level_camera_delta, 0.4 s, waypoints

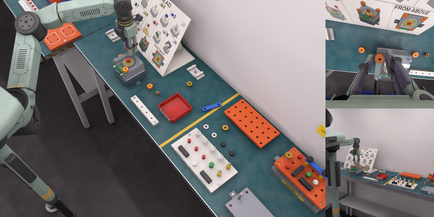R -175 1024 1016, 0 100 0, 68 0 -73, 32. Base. Camera 1144, -2 83 56, 100 3 0

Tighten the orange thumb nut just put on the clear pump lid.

R500499500500399500500 B500500500
